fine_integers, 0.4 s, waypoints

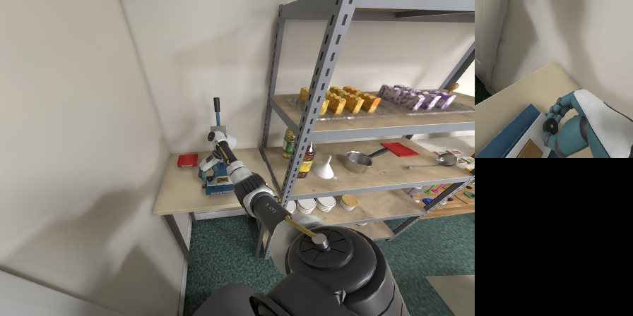R 572 -361 59, 1 0 -100, 39 92 0, 21, tips 17 28 124, 24 63 125, 6 65 125, -10 43 56, -22 41 51. Base. Head -44 38. Camera 60 -63 658, 56 -54 -62, -69 -72 1
57154,-36113,5897,6260,30730,32,2090,1716,2818,12369,2408,6327,12503,643,6489,12464,-1012,4311,5569,-2170,4136,5118,0,0,0,-7636,6625

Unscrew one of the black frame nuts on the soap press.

57239,-36186,5993,4382,31099,39,621,1410,4114,11984,2271,5664,12287,615,5916,12250,-1044,4271,5574,-2105,4086,5156,24,-9,2,-7633,6625
